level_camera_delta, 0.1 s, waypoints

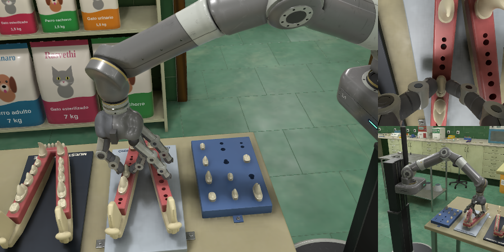R -173 713 816, 2 100 0, 100 -2 -6, 9, tips 0 -17 176, 30 105 171, 0 16 178, -30 106 171. Base. Camera 1754, -1 59 81, 100 2 0

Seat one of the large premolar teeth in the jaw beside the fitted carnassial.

R500509500500500500491t500504499i500500500m500494498r500500500 B500500500
